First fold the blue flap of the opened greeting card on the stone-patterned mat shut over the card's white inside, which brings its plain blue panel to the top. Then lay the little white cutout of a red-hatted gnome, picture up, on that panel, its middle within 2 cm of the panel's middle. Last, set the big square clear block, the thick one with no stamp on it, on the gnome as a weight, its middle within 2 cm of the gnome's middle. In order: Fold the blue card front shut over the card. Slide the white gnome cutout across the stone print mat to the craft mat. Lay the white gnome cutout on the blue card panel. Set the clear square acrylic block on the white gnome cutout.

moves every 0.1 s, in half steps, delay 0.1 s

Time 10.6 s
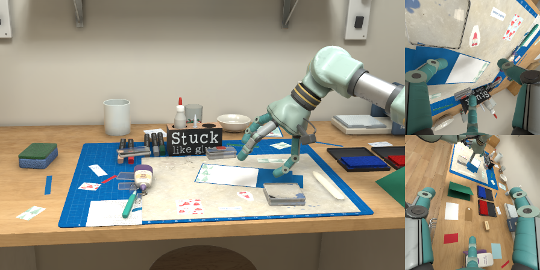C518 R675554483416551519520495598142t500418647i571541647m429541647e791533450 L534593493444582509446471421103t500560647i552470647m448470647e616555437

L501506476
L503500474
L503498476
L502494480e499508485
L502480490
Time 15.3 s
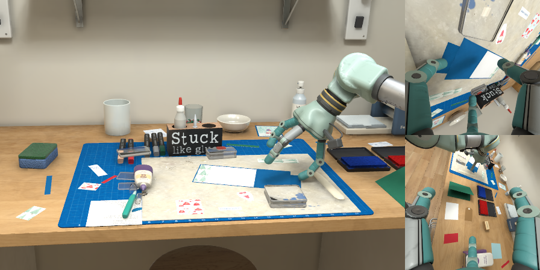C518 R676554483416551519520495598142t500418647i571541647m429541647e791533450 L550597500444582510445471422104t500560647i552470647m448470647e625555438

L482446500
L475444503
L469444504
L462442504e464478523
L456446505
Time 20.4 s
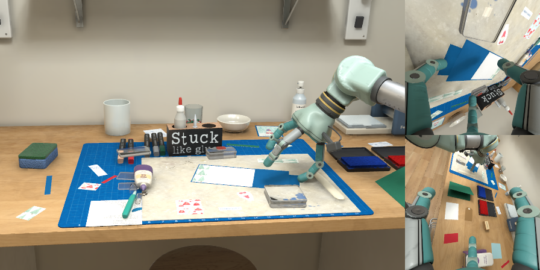C518 R676554483416551519520495598142t500418647i571541647m429541647e791533450 L549599500444582510445472422103t500560647i552470646m448470647e625555438

hold
Li502499500
hold
hold
hold
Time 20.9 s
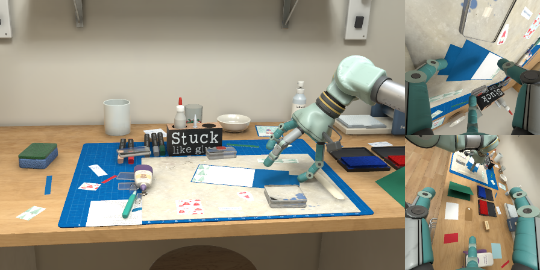C518 R676554483416551519520495598142t500418647i571541647m429541647e791533450 L549599500444582510445472422103t500560647i552470647m448470647e625555438

Li502500500
hold
hold
L498498498
L496494497
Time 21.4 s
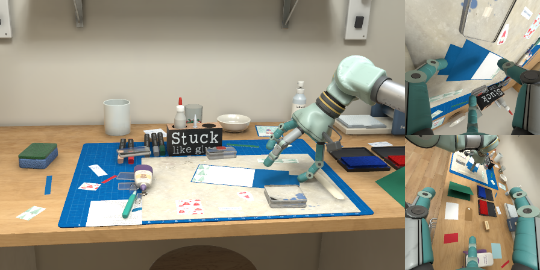C518 R676554483416551519520495598142t500418647i571541647m429541647e791533450 L549599500444582510445472422103t500560647i552470647m448470647e625555438

L496490497
L496484499
L496478499
L498478500i499500500
L498480498
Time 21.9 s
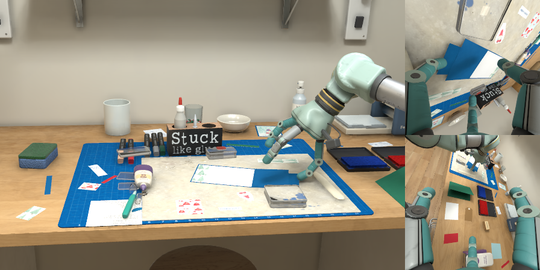C518 R676554483416551519520495598142t500418647i571541647m429541647e791533450 L549597500444582510445471422104t500560647i553470647m448470647e625555438

hold
hold
hold
hold
L498492500
L496486499
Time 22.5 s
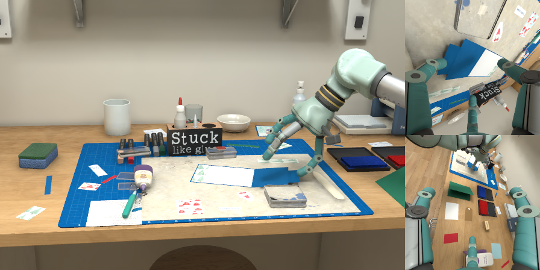C518 R676554483416551519520495598142t500418647i571541647m429541647e791533450 L548595500444582510445471422104t500560647i553470647m448470647e625554439

L490474500
L486464499
L481456502e481488514
L477450503
L471450504
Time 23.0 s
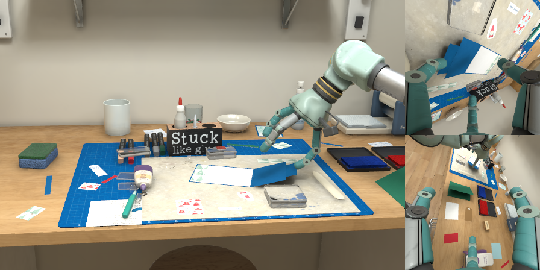C518 R676554483416551519520495598142t500418647i571541647m429541647e791533450 L547591500444582510445472422104t500560647i553470647m448470647e624553440

L467450503
L462452504
L458452503
L454456505
L452460506
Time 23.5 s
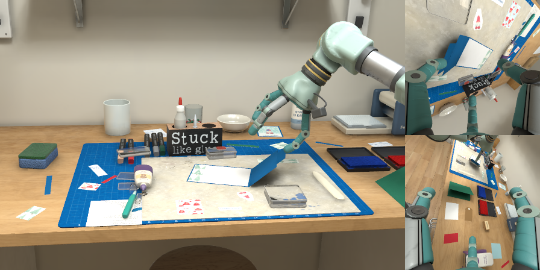C518 R676554483416551519520495598142t500418647i571541647m429541647e791533450 L540581502444582510445471422104t500560647i553470647m448470647e619550444

L452466506
L458472505
L473480502
L494488499
L511500496
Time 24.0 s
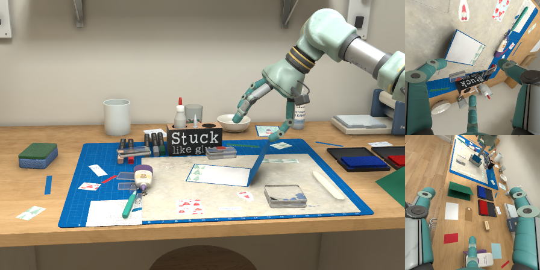C518 R675554483416551519520495598142t500418647i571541647m429541647e791533450 L532576503444582510445471422104t500560647i553470647m448470647e612545447

L522514492
L522524494
L517528495
L511522496
hold
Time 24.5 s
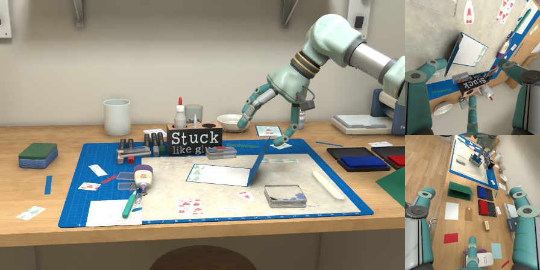C518 R676554483416551519520495598142t500418647i571541647m429541647e791533450 L535579503444582510445472422104t500560647i553470647m448470647e614547446

hold
hold
hold
L487498501
L473500502
L449500508
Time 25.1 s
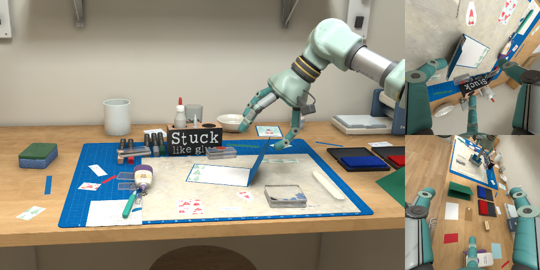C518 R676554483416551519520495598142t500418647i571541647m429541647e791533450 L535581503444582510445471422104t500560647i553470647m448470647e614548446

L433500508
L420498510
L416498511
L418504511
L420512512
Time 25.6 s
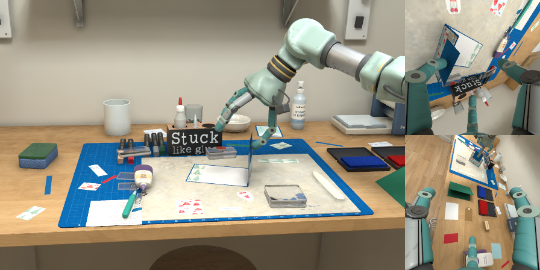C518 R675554483416551519520495598142t500418647i571541647m429541647e791533450 L521581505444582509445471422104t500560647i553470647m448470647e604542448

L424524511
L430534510
L443536506
L458532505
L477522501
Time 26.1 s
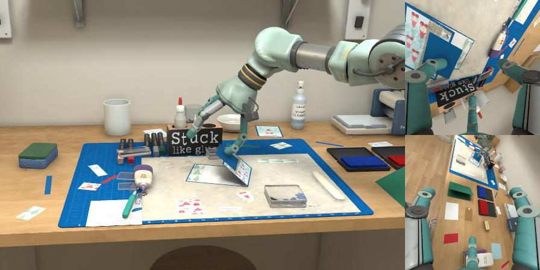C518 R675554483416551519520495598142t500418647i571541647m429541647e791533450 L508586507444582509445471422104t500560647i553470647m448470647e589531450

hold
hold
hold
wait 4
L504492493
L506492493
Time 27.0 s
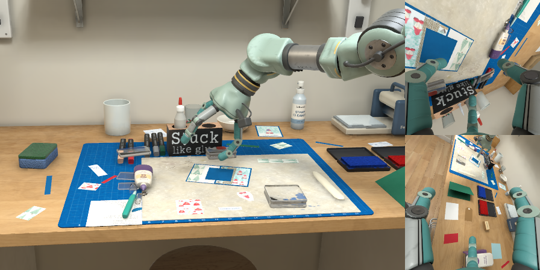C518 R675554483416551519520495598142t500418647i571541647m429541647e791533450 L504590508444582510445472422104t500560647i553470647m448470647e583526450

hold
L505494495
hold
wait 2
Lt500506500i504497500m495497500
Lt500522497i518490497m481489497
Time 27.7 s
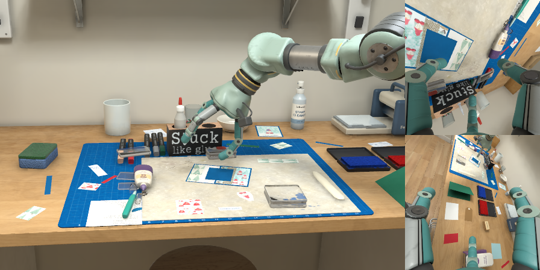C518 R675554483416551519520495598142t500418647i571541647m429541647e791533450 L505589507444582510445472422104t500560647i553470647m448470647e584527450

Lt500535490i533481489m467481489
Lt500538483i536479483m464479483
Lt500528483i526485484m474485484
hold
Lt500511492
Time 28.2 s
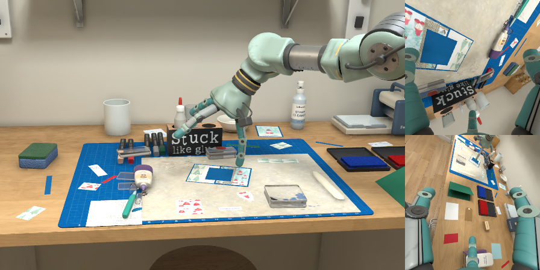C518 R675554483416551519520495598142t500418647i571541647m429541647e791533450 L505589507444582510445471422142t500598636i591448633m409448633e584527450

Lt500507493
Lt500502497
hold
L505496487498502498500
L508498473493506492500
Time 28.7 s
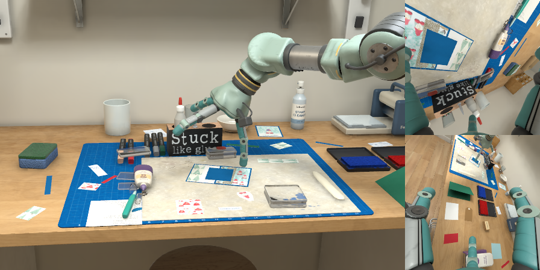C518 R675554483416551519520495598142t500418647i571541647m429541647e791533450 L505589507444582510445471422142t500608627i594446630m405445629e584527450

L515504448487514485500
L522506427480520477500
L527512401474528470500e505554456
L533514382469532465500e495554448
L535518371465538462500e484550441
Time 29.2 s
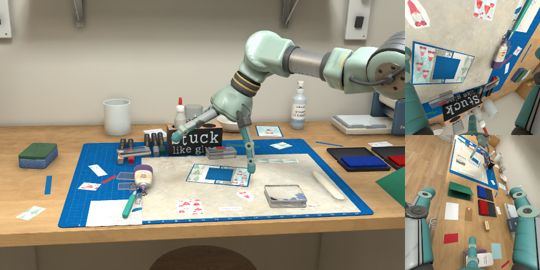C518 R675554483416551519520495598142t500418647i571541647m429541647e791533450 L507591498453588507435471430142t500608627i594446630m405445629e587534446

L536518369464538460500e476540440
L536518367462540457500
L536518369462538457500
L534516376466536460500
L529516390469532465500
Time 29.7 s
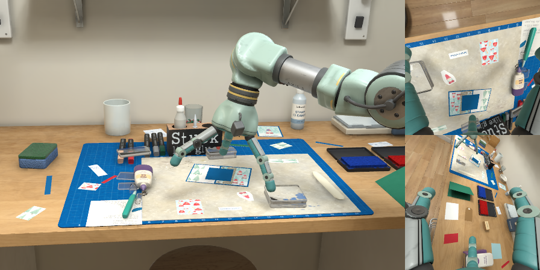C518 R675554483416551519520495598142t500418647i571541647m429541647e791533450 L516596470480598491412478458142t500608627i594446630m405445629e583544433

L525512411475526472500
L518508434482518480500
L513502460488510487500
hold
hold
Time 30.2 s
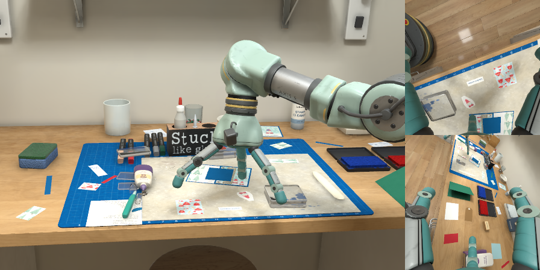C518 R675554483416551519520495598142t500418647i571541647m429541647e791533450 L520598456494598479404488474142t500608627i594446630m405445629e579547424

hold
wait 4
L500498500
hold
hold
hold
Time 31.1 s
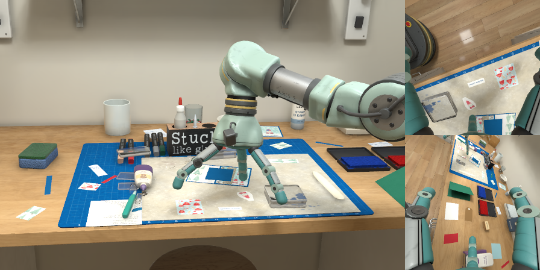C518 R675554483416551519520495598142t500418647i571541647m429541647e791533450 L520599455494597478404489474142t500608627i594446630m405445629e578546424

hold
L503510496
L504522493
L504534493
L504536493
L503530495
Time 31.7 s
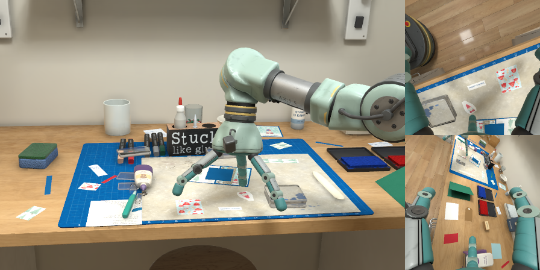C518 R675554483416551519520495598142t500418647i571541647m429541647e791533450 L520602455494597478404489474142t500608627i594446630m405445629e579547425

L503520496
L503510496
hold
hold
hold
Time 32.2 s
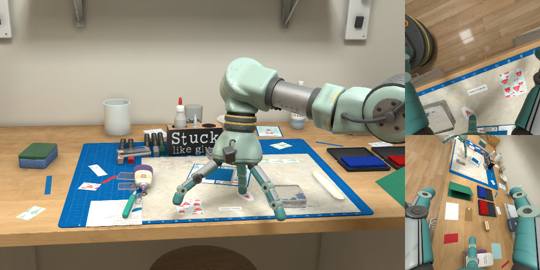C518 R675554483416551519520495598142t500418647i571541647m429541647e791533450 L520606454494598479404489474142t500608627i594446630m405445629e580547425

Lm499499499
L501498496500502500500
L499498484500508500500e495506485
L498498469498518500500
L495496444498530500500
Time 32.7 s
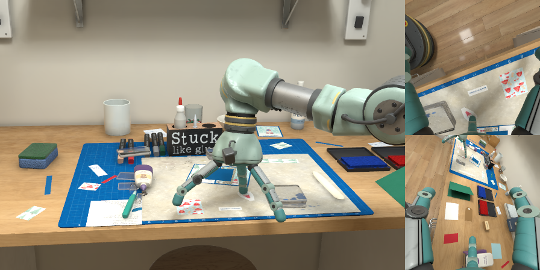C518 R675554483416551519520495598142t500418647i571541647m429541647e791533450 L520606454494598479404489476142t500608627i594446630m404444628e580547424

L494496429500538500500
L493496429500538500500
L494496441500532500500
L496496462m501501501
hold
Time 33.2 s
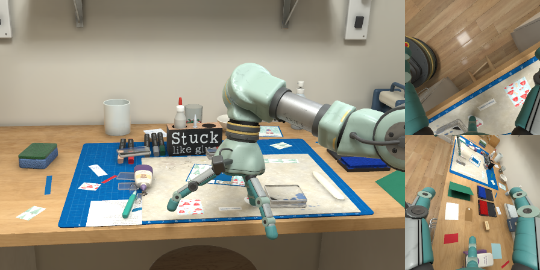C518 R675554483416551519520495598142t500418647i571541647m429541647e791533450 L518606442490598481401489498142t500608627i594446630m404444628e580554412

L500498492500504502500
hold
hold
hold
L502498498498500500500
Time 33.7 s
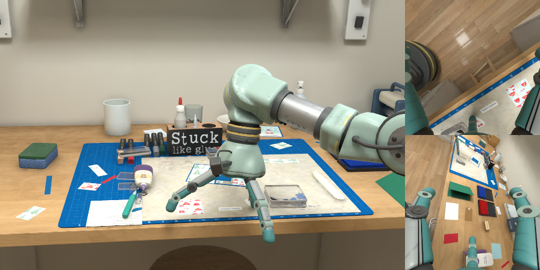C518 R675554483416551519520495598142t500418647i571541647m429541647e791533450 L518606441489598481401489501142t500608627i594446630m404445628e581555410

hold
hold
hold
hold
Lm501499500
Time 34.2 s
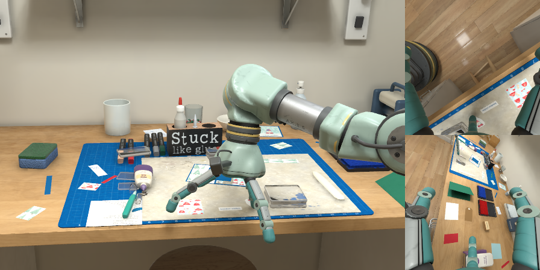C518 R675554483416551519520495598142t500418647i571541647m429541647e791533450 L518606441489598481401489501142t500608627i594446630m404445628e581555410

hold
hold
hold
hold
hold
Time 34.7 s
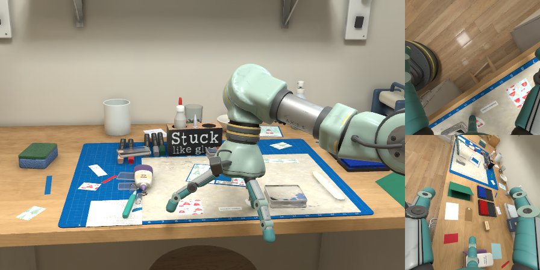C518 R675554483416551519520495598142t500418647i571541647m429541647e791533450 L518606441489598481401489501142t500608627i594446630m405445629e581555410

hold
hold
hold
Lm499499499
hold
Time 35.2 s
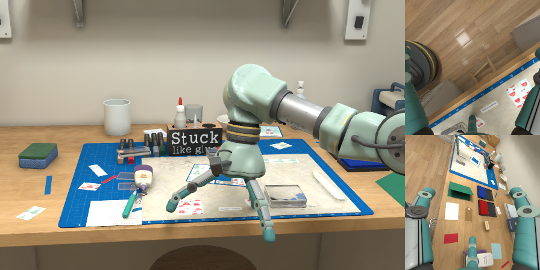C518 R675554483416551519520495598142t500418647i571541647m429541647e791533450 L518606441489598481401489501142t500608627i594446630m405445629e581555410

hold
hold
hold
Lm500501500
hold
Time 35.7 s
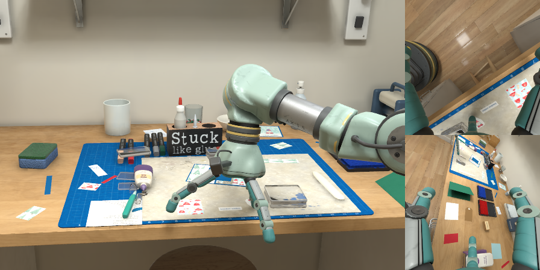C518 R675554483416551519520495598142t500418647i571541647m429541647e791533450 L518606441489598481401489501142t500608627i594446630m404444628e581555410

Lm500501500
L500494498
L500488502
L497484516
L495482536m499499499
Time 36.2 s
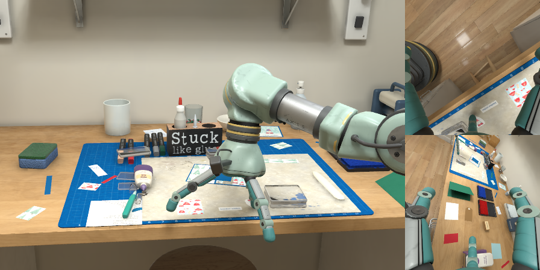C518 R675554483416551519520495598142t500418647i571541647m429541647e791533450 L518606441489598481401489501142t500608627i594446630m405446629e580555410

L494490546
L495500542
L498508528
L501510513
L503508496
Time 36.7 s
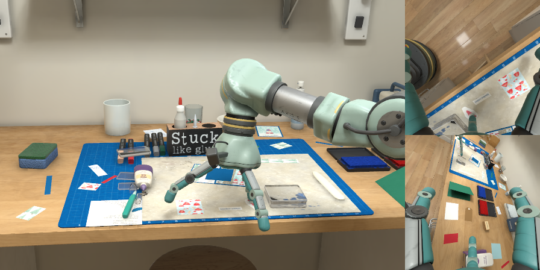C518 R675554483416551519520495598142t500418647i571541647m429541647e791533450 L517605448489597480401489501142t500608627i594446630m404445628e579551417

L503504484502502500500
L504502472500504500500e501512474
L504500464
L504498462500504502500
L503498466500504502500
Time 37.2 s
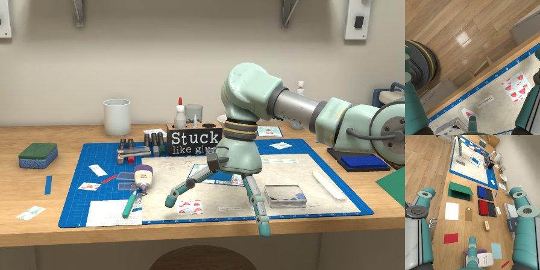C518 R675554483416551519520495598142t500418647i571541647m429541647e791533450 L517606445489598481401489502142t500608627i594446630m404445628e580552414

L503498474m501501501
Lm502501501
hold
Lm501500501
hold
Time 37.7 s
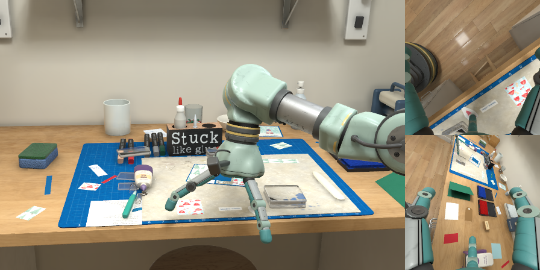C518 R675554483416551519520495598142t500418647i571541647m429541647e791533450 L517606441488598482401489504142t500608627i594446630m406446630e580555410

Lm499499499
hold
hold
hold
hold
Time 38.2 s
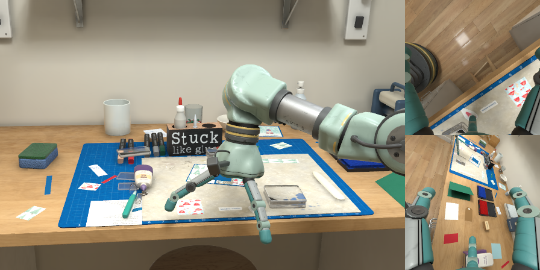C518 R675554483416551519520495598142t500418647i571541647m429541647e791533450 L517606441488598482401489504142t500608627i594446630m404445628e580555409

Lm501499500
hold
hold
hold
hold
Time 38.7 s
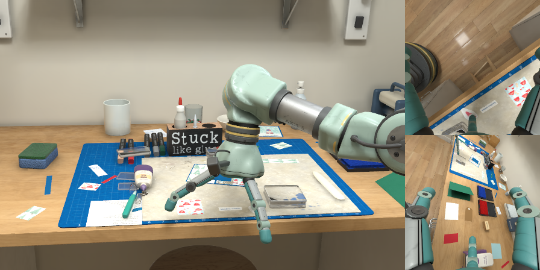C518 R675554483416551519520495598142t500418647i571541647m429541647e791533450 L517606441489598482401489504142t500608627i594446630m405445629e580554410

L502498492
L503498486
L505498478
L506498473m499500500
L507498469
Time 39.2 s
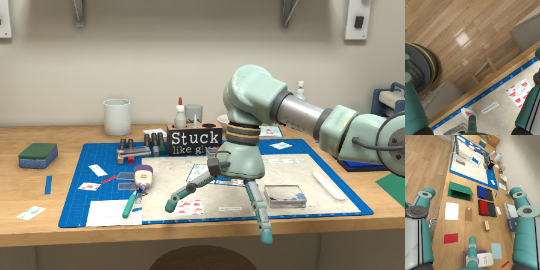C518 R675554483416551519520495598142t500418647i571541647m429541647e791533450 L518606439489598482401489504142t500608627i594446630m405445629e580555408

L507498467
L507498469
L506496471m502501502
L505484478m503501502
L503470484
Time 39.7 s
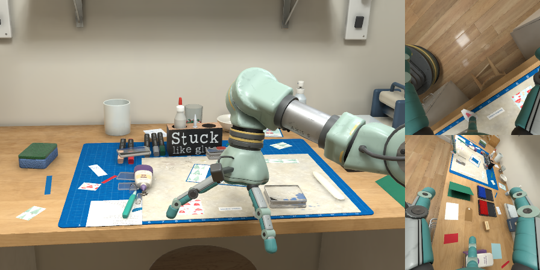C518 R675554483416551519520495598142t500418647i571541647m429541647e791533450 L519606434488598482401489504142t500608627i594446630m403444627e581557403

L500458492m503501501
L501454496m500500499
L500464498m498500499
L502478498
hold
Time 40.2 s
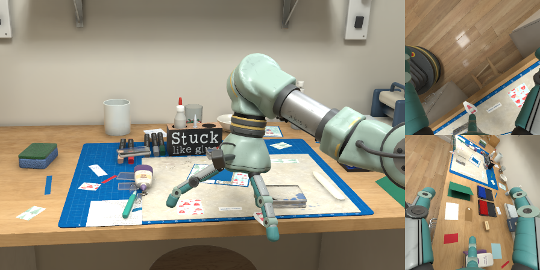C518 R675554483416551519520495598142t500418647i571541647m429541647e791533450 L519600432488597481401488504142t500608627i594446630m407446630e579556399

hold
hold
L504496501500508502500t500495504i496502503m505502503
L508496502499514506500t500487511i489507509m512506509e506506489
L513494505499528512500i489507509m511506508
L517492506500540520500t500488509i491505507m510506508
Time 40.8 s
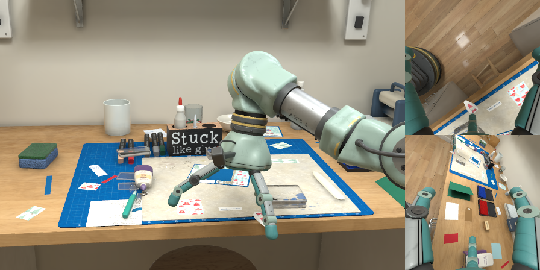C518 R675554483416551519520495598142t500418647i571541647m429541647e791533450 L519599433487597481401488507142t500603632i590448633m409448632e579556398

L523490509499556526500t500489508i492504506m508504506
L527490510500566531500t500489507i487507508m512507508
L530490512499572533500t500490506i487507507m512507508
L530490512499574535500t500491503i488507504m511507505e564534438
L530490512498576536500t500493501i491505501m510506502e562530431
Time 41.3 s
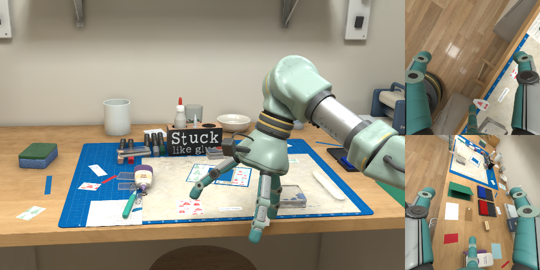C518 R675554483416551519520495598142t500418647i571541647m429541647e791533450 L522598435466593489413473540142t500585645i573458645m425457644e587563391

L528492512498576536500t500494500i489506500m510506500e559524425
L528494512498576536500i490506500m510506500
L528498512499574535500t500496500i490506500m511506500
L528504512499576535500t500490500i489506500m511506500
L526508512501576535500t500489500i489506500m511506500
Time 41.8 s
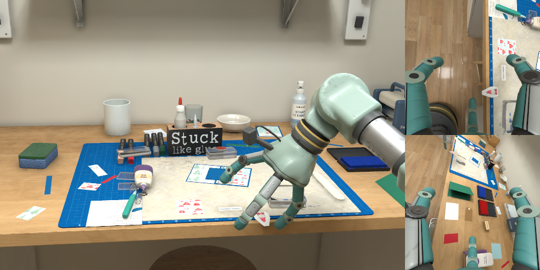C518 R675554483416551519520495598142t500418647i571541647m429541647e791533450 L527597438444582511452457576122t500575647i557467647m442467646e599567376

L527512510501576535500t500490500i489506500m511506500
L522510511501574535500t500492500i490506500m511506500e501474396
L520510510501568533500t500492500i490506500m511506500e435438380
L518510510500562531500t500491500i490506500m510506500e388410380
L519512508501558527500t500490500i490506500m510506500e374400398
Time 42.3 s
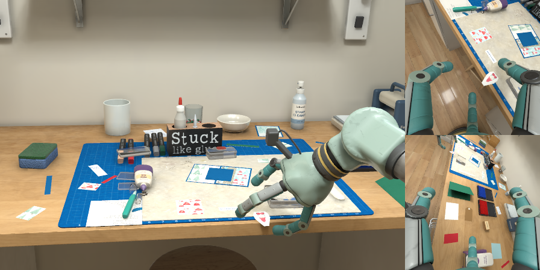C518 R676554483416551519520495598142t500418647i571541647m429541647e791533450 L531599441439569540504453588087t500559647i541476647m459476646e602564357

L519514506499556524500t500490500i490506500m510506500e391408428
L520512504499554522500t500490500i490506500m510506500e412420451
L515508505500544518500t500488500i496503500m505503500e435440470
L514504503499534512500t500488500i496503500m504503500e455456482
L510502502500520508500t500488500m503502500e475476493
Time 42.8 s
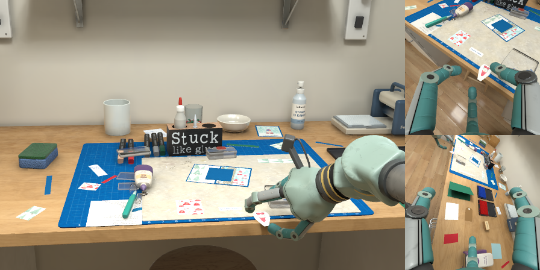C518 R675554483416551519520495598142t500418647i571541647m429541647e791533450 L535601444447559561543457579055t500543647i527484647m472484647e582547342

Lt500494500i499500500m501501500e486488497
L502498498t500493498i488506496m511506496
Lt500496500i499500500m501501500
L500496498500500500500t500493499i493504498m507504498
Lt500485495i485509493m515509493
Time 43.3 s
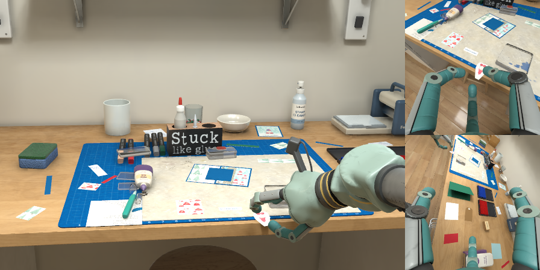C518 R675554483416551519520495598142t500418647i571541647m429541647e791533450 L536602444450557565551459575035t500530646i520488645m480488645e579544341

L500498500t500496500i499501501m501500501
L502508502t500499502i503499503m498498503
L503520507t500502503
L506534509t500498499i496502499m504502499e501514523
L507542516t500491496i487507494m513508494e498514528
